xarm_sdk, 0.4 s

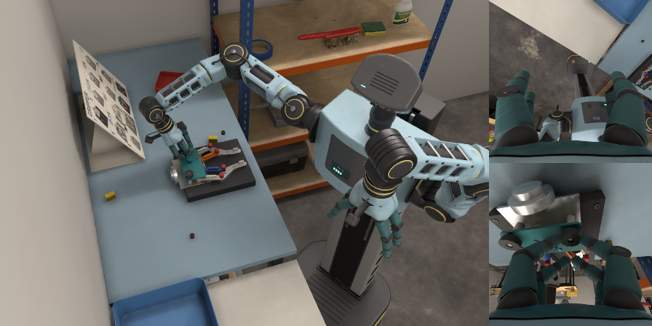R 265 -551 96, -33 26 -91, -61 -79 0, 23, tips 19 -19 130, 19 20 130, -19 9 127, -19 -8 127. L 412 167 532, 0 0 -100, 0 -100 0, 112, tips 19 66 131, 19 -66 131, -19 -66 131, -19 66 131. Base. Camera 996 350 1375, -49 -43 -76, -67 74 2
right.set_servo_cartesian([264.6, -550.7, 96.0, -179.8, 25.0, -37.5])
right.set_gripper_position(174)
right.move_thumb(18.5, -19.2, 130.2)
right.move_index(18.6, 19.9, 130.4)
right.move_middle(-18.6, 9.0, 127.5)
right.move_ring(-18.6, -8.5, 127.3)
left.set_servo_cartesian([412.3, 166.8, 532.3, -180.0, 0.1, 0.1])
left.set_gripper_position(850)
left.move_thumb(18.6, 66.1, 131.0)
left.move_index(18.6, -66.1, 131.0)
left.move_middle(-18.6, -66.1, 131.0)
left.move_ring(-18.6, 66.1, 131.0)
base.move(0.0, 0.0, 0.0)

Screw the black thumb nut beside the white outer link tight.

right.set_servo_cartesian([277.0, -545.2, 95.6, -179.9, 24.8, -94.0])
right.set_gripper_position(52)
right.move_thumb(18.4, -1.8, 123.4)
right.move_index(18.6, -5.8, 118.7)
right.move_middle(-18.6, -6.0, 120.0)
right.move_ring(-18.6, 5.8, 119.8)
left.set_servo_cartesian([411.7, 166.4, 532.6, -180.0, 0.1, 0.1])
base.move(0.0, -0.1, 0.0)
